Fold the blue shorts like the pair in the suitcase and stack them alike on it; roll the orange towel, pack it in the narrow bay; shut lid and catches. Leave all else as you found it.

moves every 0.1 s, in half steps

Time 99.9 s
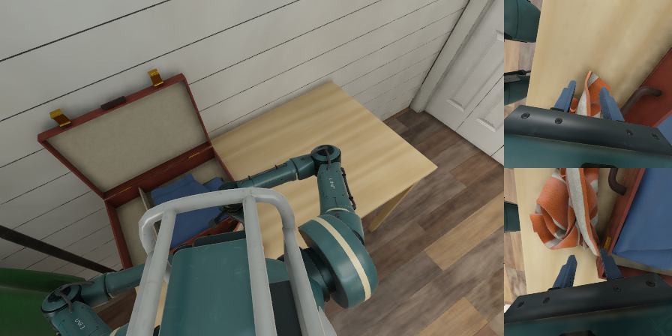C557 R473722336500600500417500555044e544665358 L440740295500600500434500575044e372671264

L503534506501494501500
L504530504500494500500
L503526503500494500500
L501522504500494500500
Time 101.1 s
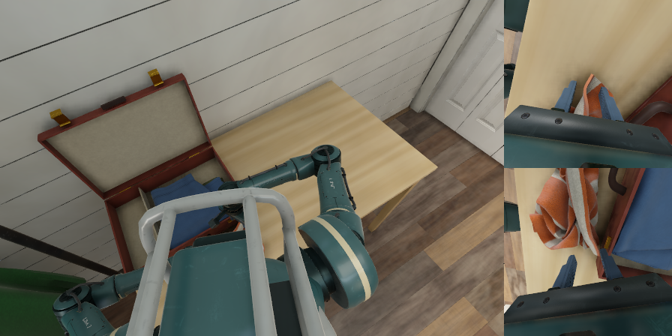C557 R473722336500600500417500555044e544665358 L440749296500600500427500568038e375677264

hold
hold
L500500500500500500492
hold
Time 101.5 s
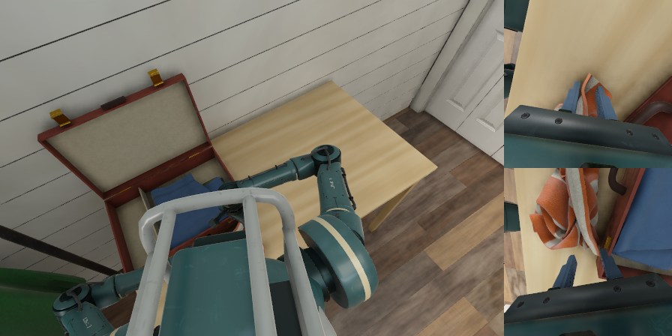C557 R473722336500600500417500555044e544665358 L440749296500600500427500568029e375677264

L500500500500500500493
hold
L501500499500500500492
hold
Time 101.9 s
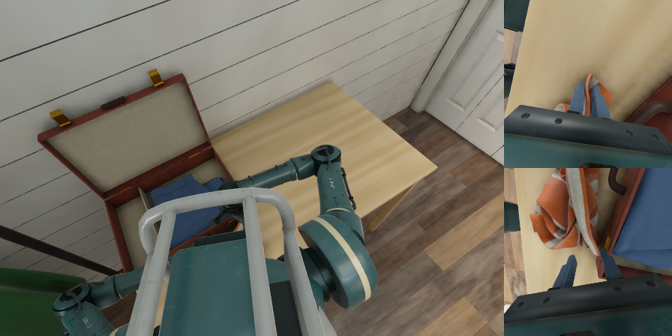C557 R473722336500600500417500555044e544665358 L441749296500600500427500568014e375677264

hold
hold
L500500500500500500494
hold
hold
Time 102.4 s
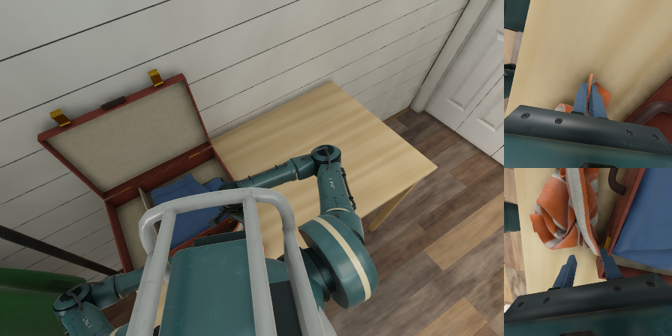C557 R473722336500600500417500555044e544665358 L441749296500600500427500568007e375677264

hold
L500500500500500500495
hold
hold
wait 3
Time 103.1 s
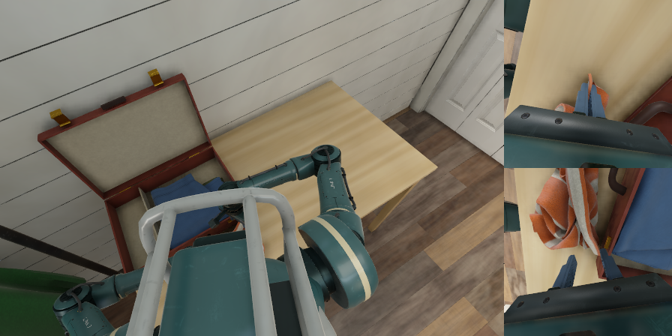C557 R473722336500600500417500555044e544665358 L441749296500600500427500568003e375677264

L500490497
L500480494
L500476494
L500478494
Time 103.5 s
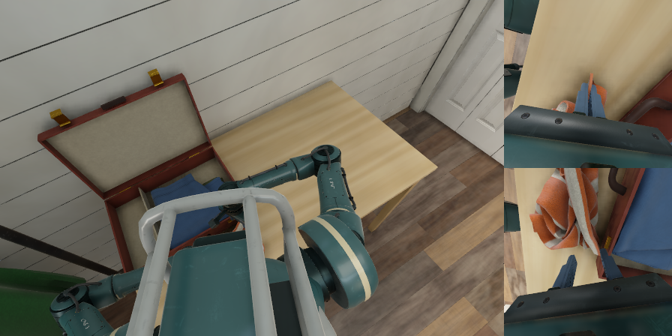C557 R473722336500600500417500555044e544665358 L441745295500600500427500568003e374676264

L499480493
L499480493
L499482490500498500500
L497482489500494500500
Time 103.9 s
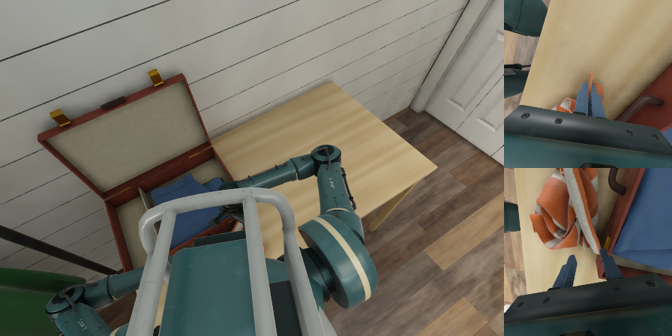C557 R473722336500600500417500555044e544665358 L440741293500600500426500568003e373674263

L496484487500492500500
L495484486500492500500
L493484484500492500500
L492486483500492500500
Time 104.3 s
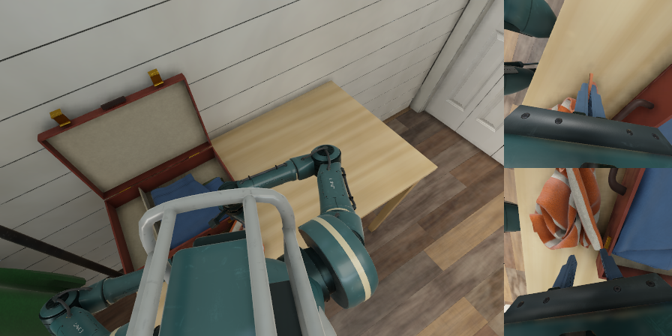C557 R473722336500600500417500555044e544665358 L439737290500600500423500563003e371673261

L492486480500492500500
L490488479500492500500e486488483
L488488476500492500500
L488490479500492500500
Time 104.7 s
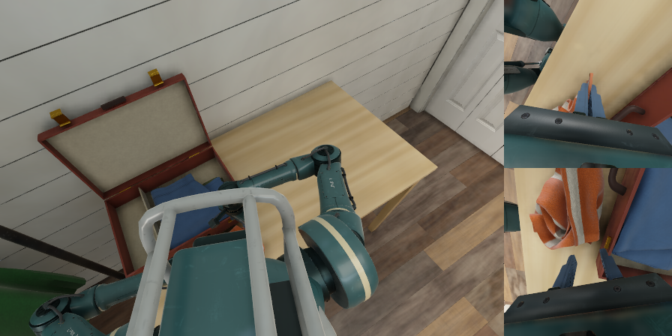C557 R473722336500600500417500555044e544665358 L437735285500600500419500559003e369671257

L492494486
hold
hold
hold
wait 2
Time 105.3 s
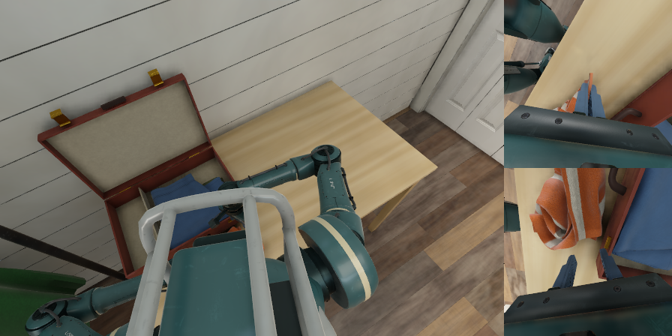C557 R473722336500600500417500555044e544665358 L436734284500600500418500558003e368670255

R502502493506502509500
R503506486512502516497e520500498
R503508480515504519500
R502506482514504520500
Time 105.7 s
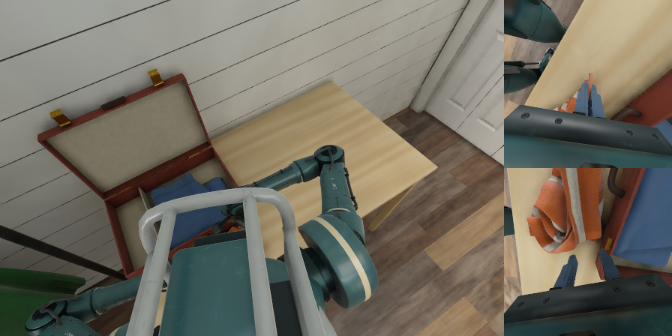C557 R473723333491599507418489556041e547665357 L436734284500600500418500558003e368670255

R503506483512504519500
R503506483512504519500
R503506480514504520500
R503504480514504520497
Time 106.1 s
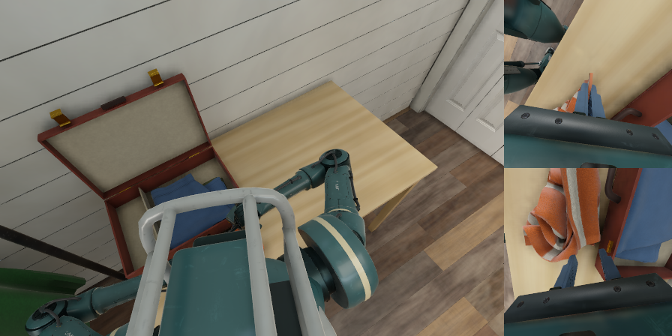C557 R474724330478596517422472556041e552669355 L436734284500600500418500558003e368670255

R503504483515504519500
R503506483515504519500
R503504483514504520500
R505504482512504519497
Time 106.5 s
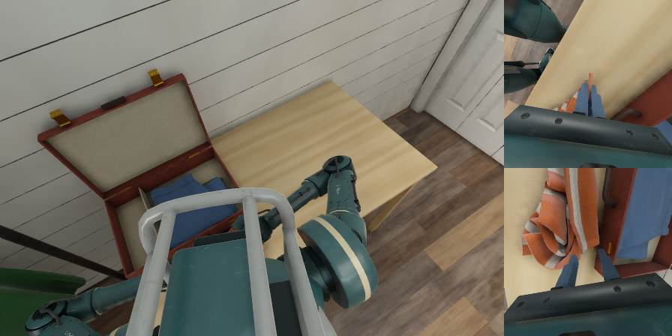C557 R474725326465589528429455555038e555674353 L436734284500600500418500558003e368670255

R505504482512504519500
R505504482515504519500
R503504483515504519500
R502504484512502519500
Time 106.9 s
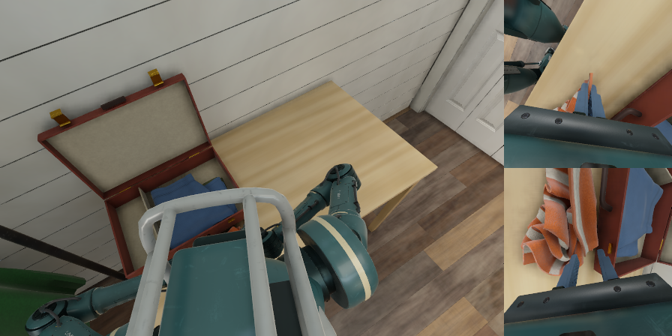C557 R475726322455581538438441551035e558680349 L436734284500600500418500558003e368670255

R502502490508502511500
hold
hold
hold
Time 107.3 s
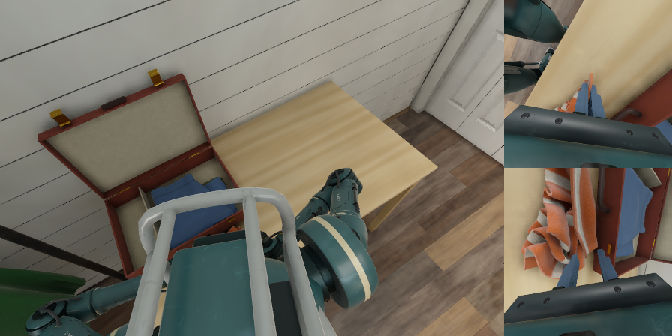C557 R475726321451577541442436550035e559682347 L436734284500600500418500558003e368670255

hold
R494510503500500500497
R491522506500500500494
R490526507
R489524505
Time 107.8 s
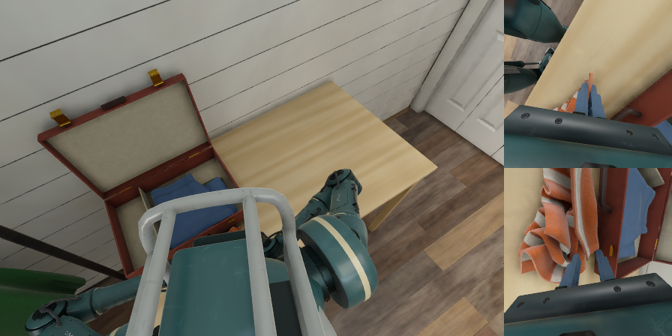C557 R474730322451577542442436550029e558683347 L436734284500600500418500558003e368670255

R487522507
R490520507
R490518507
R491516506500500500497e491500503
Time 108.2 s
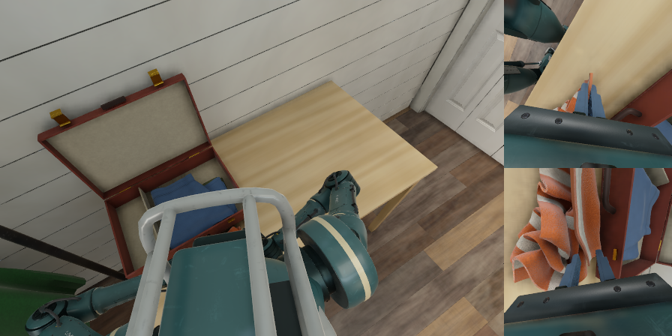C557 R472734323451577542442436550029e557684346 L436734284500600500418500558003e368670255

R491514506500500500497
R493514507
R491514506
R491512506
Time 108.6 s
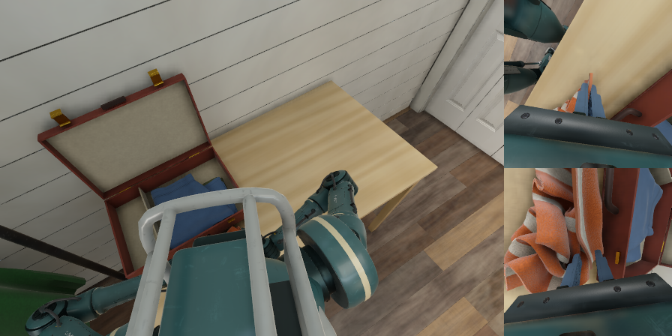C557 R470737325451577542442436550026e556684346 L436734284500600500418500558003e368670255

R493512507
R494510506
R494508506
R494506506
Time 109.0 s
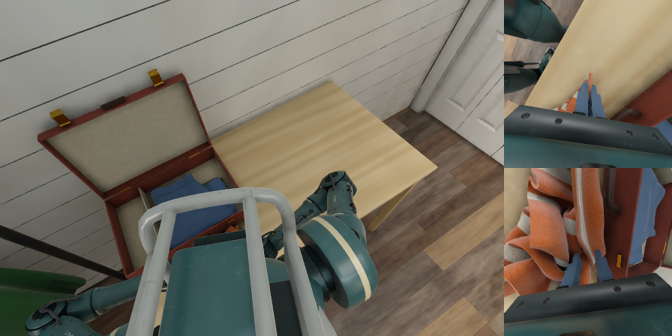C557 R468739326451577541442436550026e555685346 L436734284500600500418500558003e368670255

hold
hold
R500500500
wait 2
R500500500500500500495
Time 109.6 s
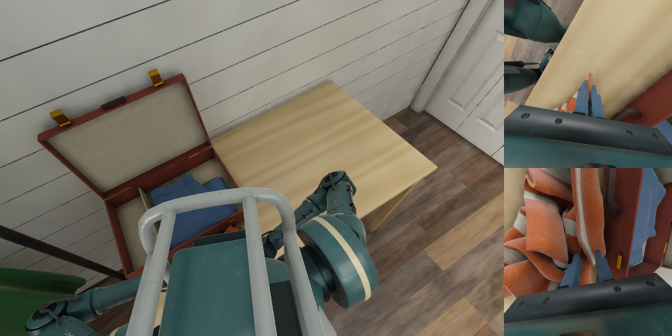C557 R468740326451577542442436550026e555685346 L436734284500600500418500558003e368670255

hold
hold
hold
R500500500500500500493
hold
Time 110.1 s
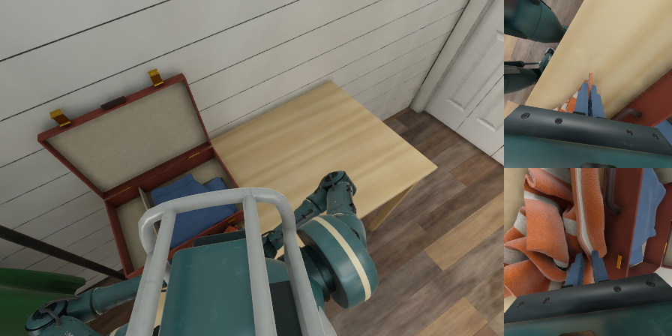C557 R468740326451577542442436550014e555685346 L436734284500600500418500558003e368670255

hold
R499500501
R499500501500500500495
hold
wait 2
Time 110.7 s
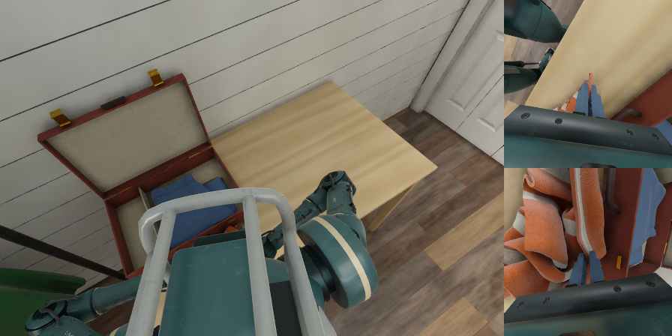C557 R468740327451577542442436550008e555684346 L436734284500600500418500558003e368670255

R500500500500500500495
hold
hold
hold
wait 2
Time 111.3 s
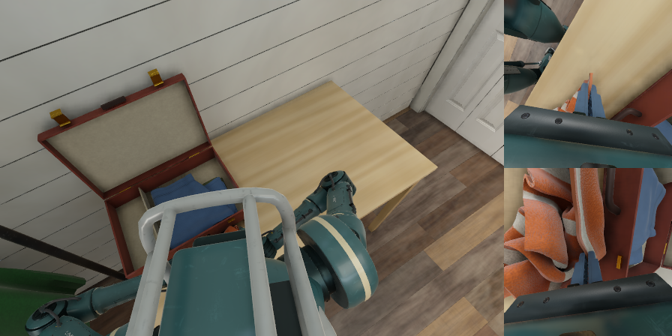C557 R468740327451577542442436550004e555684346 L436734284500600500418500558003e368670255

R503488503493504493500 L494494508504506504500
R506476506485510487500 L488486520508514509500
R504468507482512484500 L487480524510516510500
R506468506483512483500 L487478524510516510500
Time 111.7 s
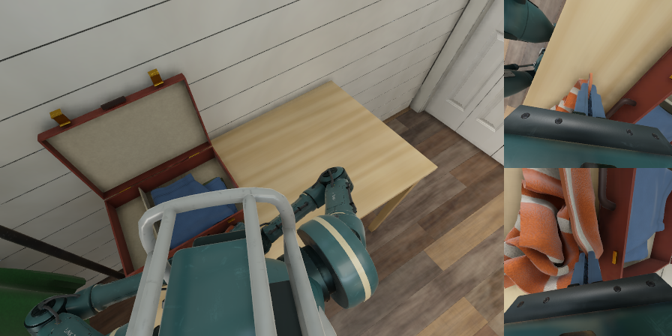C557 R469735328461584536440446559004e553682349 L434731288495600506424492565003e368668257

R506464506483512483500 L487474524511516512500
R506462506483514483500 L488472522511518512500
R507460507483514483500 L490468524511518512500
R507458507482512484500 L490466524510518510500
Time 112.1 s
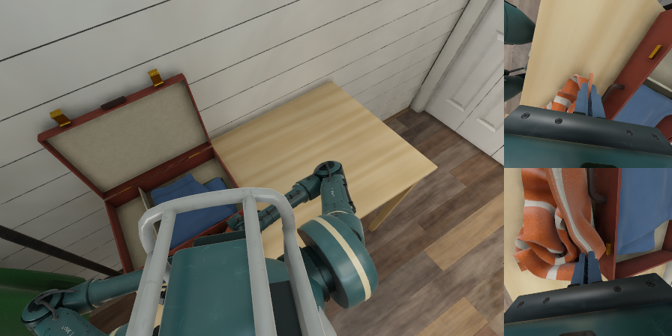C557 R470727329475592529440462571003e548678352 L432725293488598515434481573003e367665260

R506456506482512484500e478470518 L490462524510518510500
R506454506482512484500 L490462524510516510500
R506450509489510488500 L491458522507512507500
R504446510496506496500 L493454521503508503500
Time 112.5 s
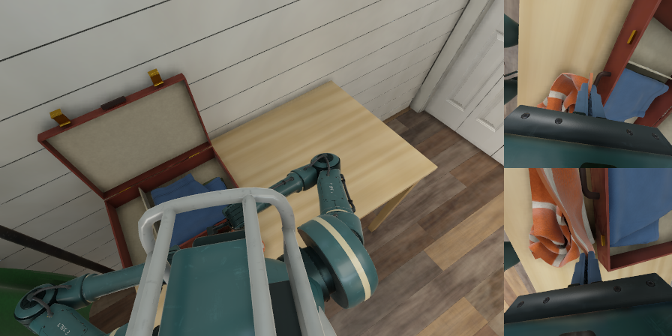C557 R471716330485597521443474578003e545672355 L430716298485596521443474578003e367660262

R504440510500506500500 L492446524500506500500
R504436513500506500500 L494440525500506500500
R504434513500506500500 L495434527500506500500e497452511
R504432513500506500500e494448517 L497430525500506500500
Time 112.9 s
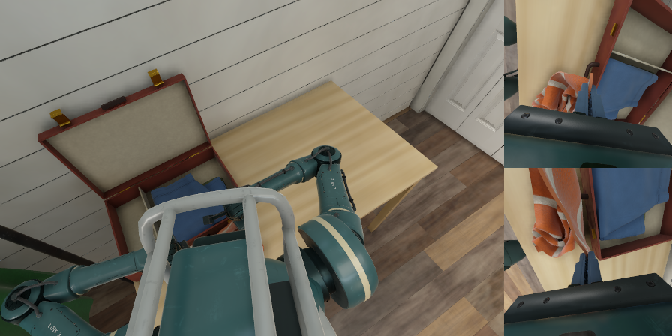C557 R472703333485597521446474580003e544666358 L428704303486596522446474580003e366651264

R504428513e497426520 L497426525500506500500
R504426513500504500500e500416517 L497424525500506500500
R504426513499506499500e500420511 L498422524500506500500
R504428513499508499500e506424509 L498422521500506500500
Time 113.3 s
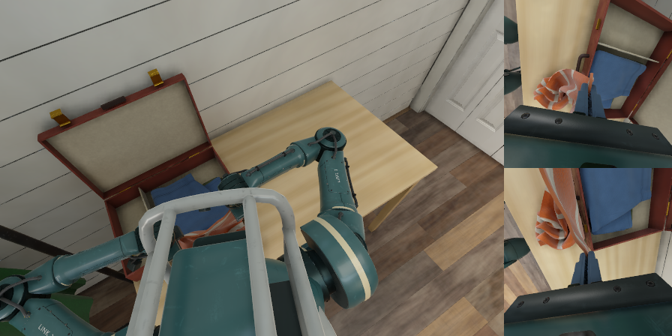C557 R473687335486597522449474582003e543650361 L428687308487597522450474582003e366642266

R503426511500506500500 L497422520499506501500
R503426509500506500500e504436499 L497424517500506500500
R501428510500506500500e504430496 L498426516500506500500e506454503
R500430508500506500500e503436494 L500428511e507438496
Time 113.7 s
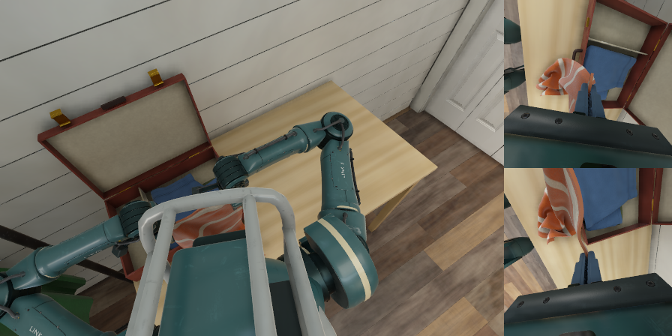C557 R473671337487597523453474584003e544635361 L427671312487597523453474584003e367633267

R500434506e504438490 L498432507e509442494
R500434506e504442490 L498434507500502500500e509444489
R498434507e504446487 L497434506e510444487
R499436504e506444486 L499434504e512450489
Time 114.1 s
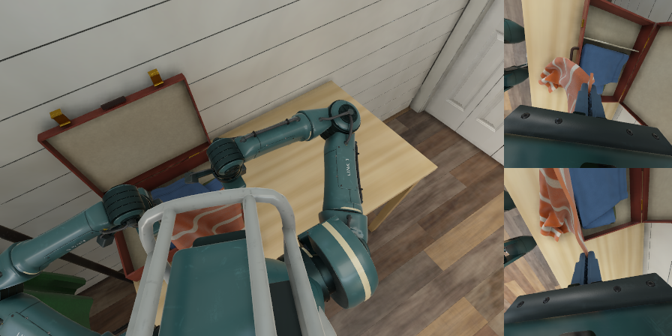C557 R473657338487597523454474585003e545623359 L427657313487597523453474585003e369620265

R499436504e505448485 L499436504e513448485
R499436504e505448482 L499436504e514450486
R499436504e503450480 L499434504e514454486
R499436504e502454482 L500436503e517452483
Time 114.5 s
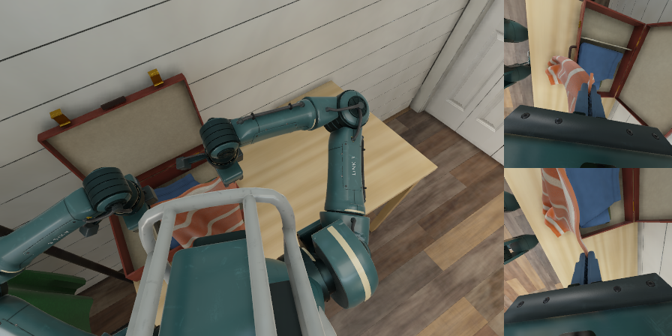C557 R473644339487597522453474585003e546612355 L427643314487597523454474585003e372610262

R499436504e503452477 L500436503e517456486
R500436503e503452475 L500436503e519458485
R500438503e505450470 L499438501e520456481
R500438503e503454472 L499438501e523454478
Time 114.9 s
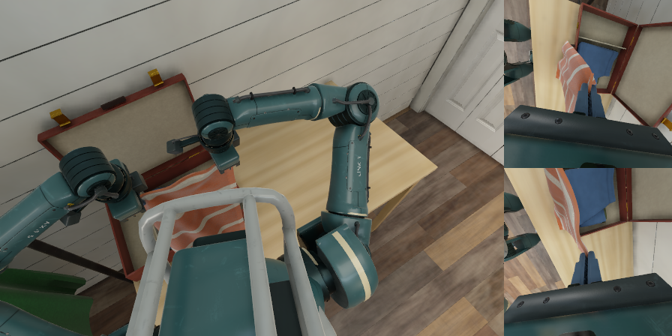C557 R473630340487597522453474585003e547602350 L426630314487597523453474585003e376600258

R500438503e499458473 L500438500e524456479
R500442503e501460472 L500442500e524460479
R499464501e500472480 L500464500e517474486
L500486500
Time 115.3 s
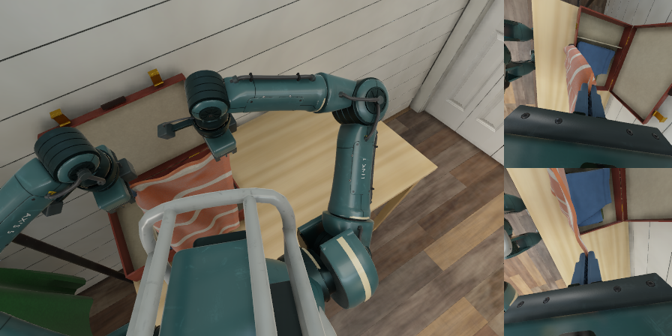C557 R473620340487597522453474585003e548594345 L426620314487597523453474585003e381592255

hold
hold
hold
hold
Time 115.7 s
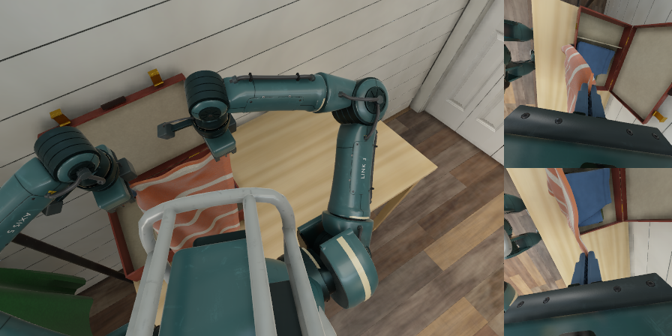C557 R473621340487597522453474585003e548594345 L426620314487597523454474585003e381592254

hold
hold
hold
hold
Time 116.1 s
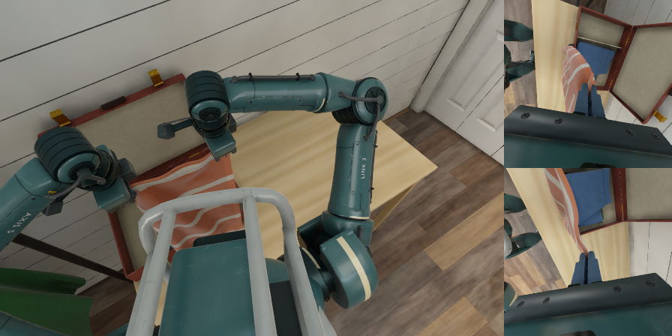C557 R473621340487597522453474585003e548594345 L426621314487597523454474585003e381592255

hold
hold
hold
hold
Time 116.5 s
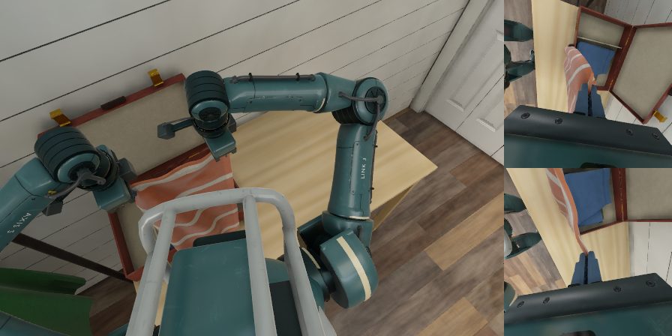C557 R473621340487597522453474585003e548594345 L426621314487597523454474585003e381592255

hold
hold
hold
hold
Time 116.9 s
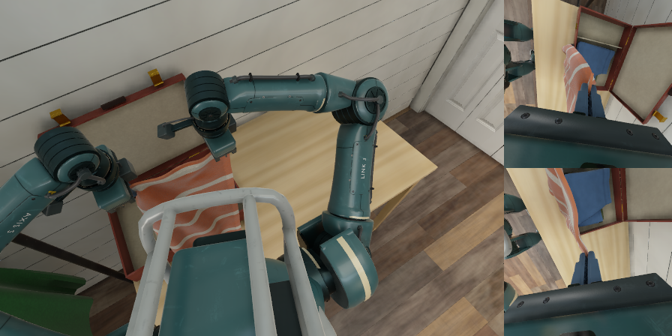C557 R473621340487597522453474585003e548594345 L426621314487597523453474585003e381592255

hold
hold
hold
hold
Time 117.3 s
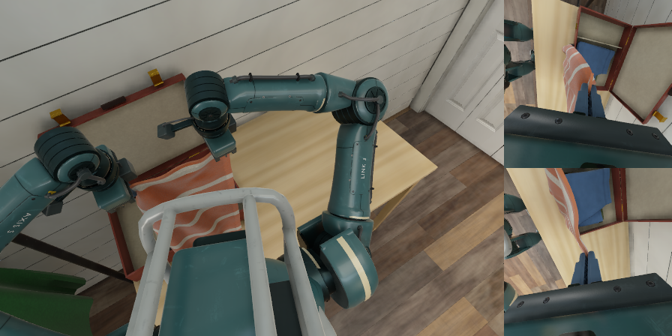C557 R473621340487597522453474585003e548594345 L426621314487597523453474585003e381592255

hold
hold
hold
hold
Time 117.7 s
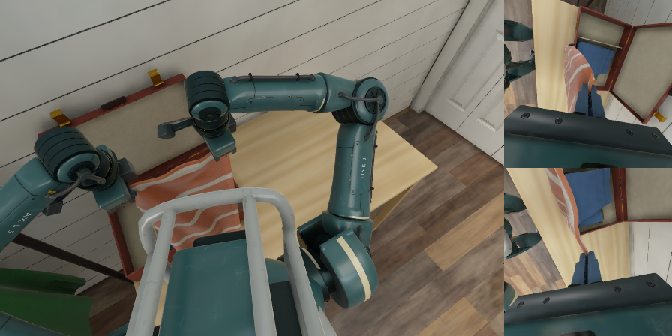C557 R473621340487597522453474585003e548594345 L426621314487597523453474585003e381592255

hold
hold
hold
hold
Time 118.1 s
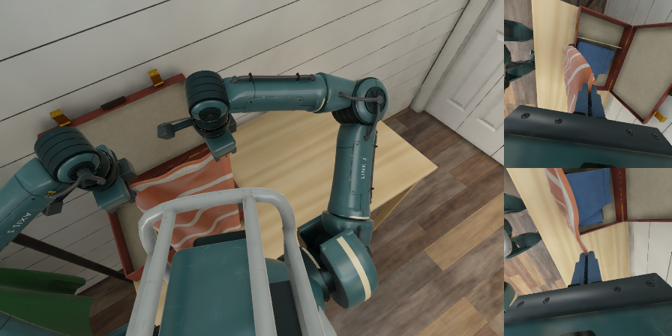C557 R473621340487597522453474585003e548594345 L426621314487597523454474585003e381592255

hold
hold
hold
hold
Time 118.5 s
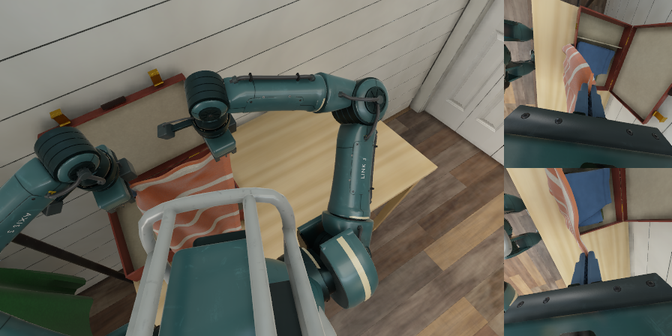C557 R473621340487597522453474585003e548594345 L426621314487597523454474585003e381592255

hold
hold
hold
hold
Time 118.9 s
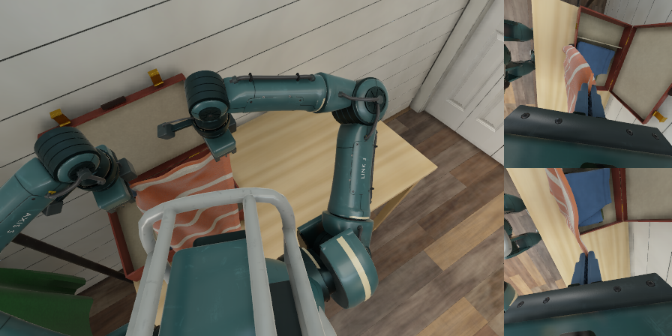C557 R473621340487597522453474585003e548594345 L426621314487597523454474585003e381592255

hold
B500499500
B500497500
B500493500
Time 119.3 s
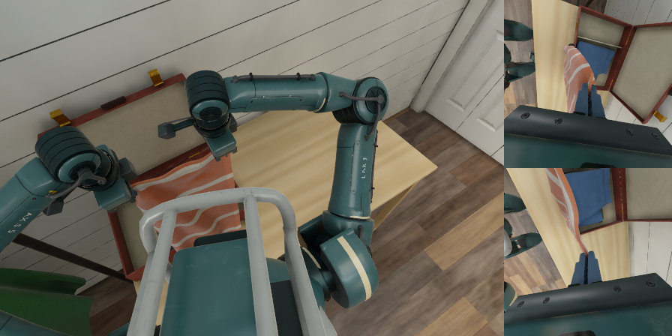C557 R473621340487597522453474585003e548594345 L427621315487597523453474585003e381592255

B500490500
B500486501
B500483501
B500480501
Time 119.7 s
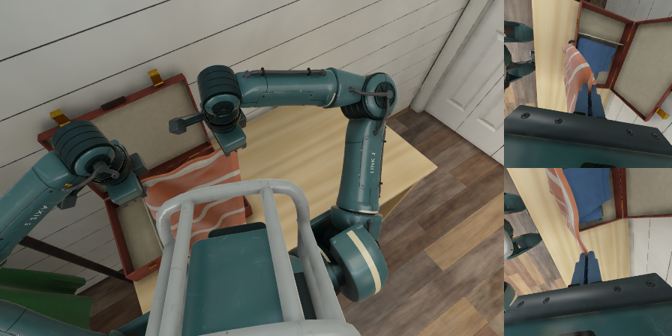C557 R479621343487597522453474585003e553594348 L432621317487597523453474585003e386592257

B501478501
B501475501
B500472501
B500469501
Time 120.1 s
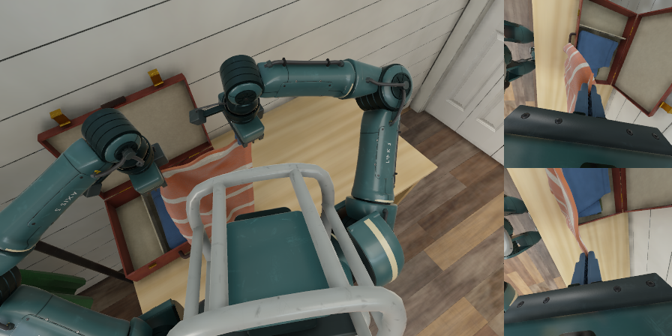C557 R488621348487597522453474584003e561594353 L442621323487597523453474584003e395592262

B500467501
B501466501
B501464501
B500462501
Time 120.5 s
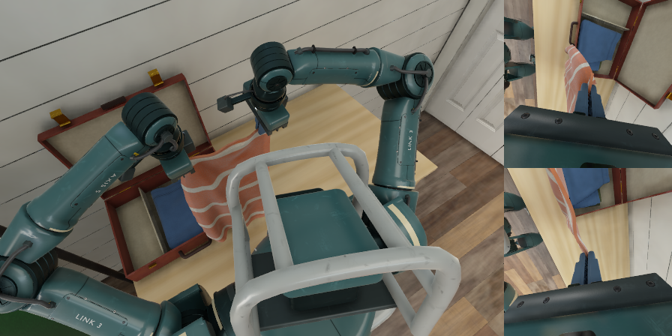C557 R500621355487597522453474584003e574594360 L454621330487597523453474584003e407592268

B500461501
B500461502
B501460502
B501460502
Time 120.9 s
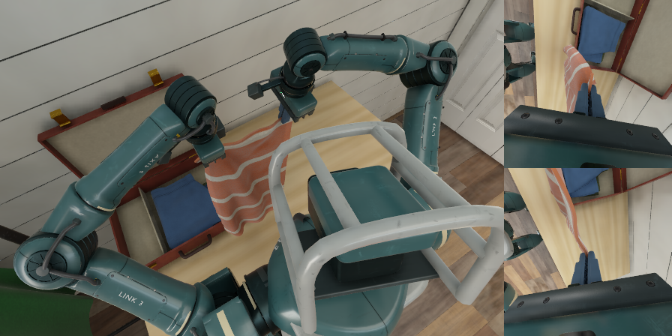C557 R515621363487597522452474584003e588594368 L469621337487597522452474584003e422592276

B501459501
B500460501
B500460501
B500462502
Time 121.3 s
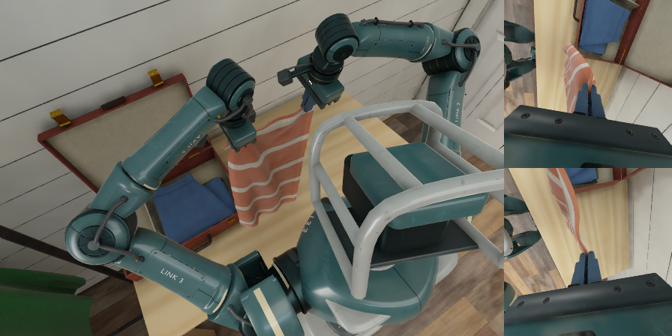C557 R530621371487597522452474584003e603594377 L484621345487597522452474584003e437592284

B501463502
B501464501
B501465501
B500467501
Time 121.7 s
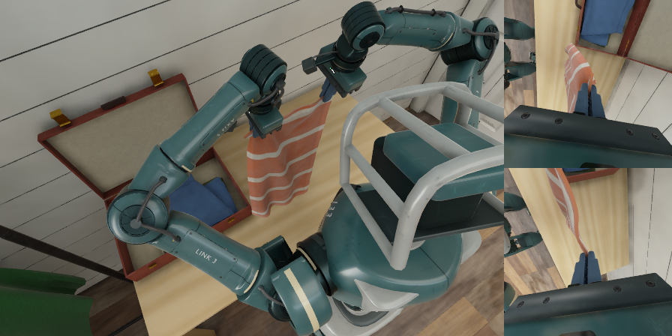C557 R542621379487597522452474584003e616594385 L496621353487597522452474584003e450592291

B500470501
B500473501
B500475501
B500477501
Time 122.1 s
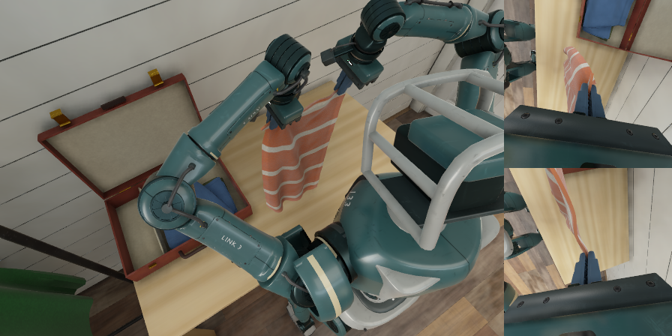C557 R552621384486597522451474584003e626594391 L506621358487597522452474584003e461592296

B500480501
B501484501
B501487500
B500490500
